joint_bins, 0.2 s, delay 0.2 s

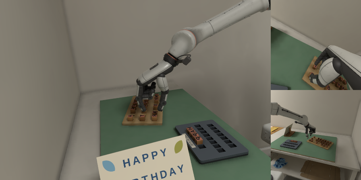R joints 26 9 106 3 31 -21, 637 -233 89, 4 1 -100, 94 -34 3, 26, tips 21 33 177, 21 99 178, 9 62 105, -14 57 94, -30 55 84. Torso joints 410. Base. Camera 890 456 431, -25 -91 -34, -95 30 -9

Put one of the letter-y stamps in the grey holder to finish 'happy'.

136 146 106 124 133 128 47 128 128 128 128 128 128 128 128 128 128 128 128 128 128 128 128 128 128 128
